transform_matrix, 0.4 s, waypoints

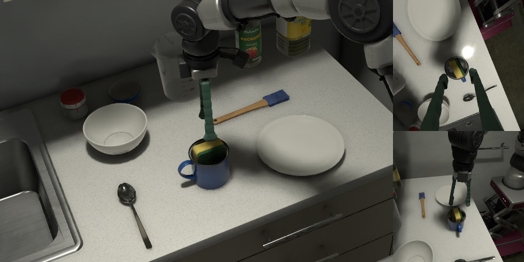R 522 240 167, 0 0 -100, -96 27 0, 54. Camera -418 594 1055, 70 -24 -67, -40 -91 -8
matrix: -0.271 -0.963 0.004 0.522 -0.963 0.271 0.002 0.240 -0.003 -0.004 -1.000 0.167; gripper: 0.054

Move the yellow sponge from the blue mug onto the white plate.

matrix: -0.001 -1.000 0.006 0.526 -1.000 0.001 0.004 0.239 -0.004 -0.005 -1.000 0.143
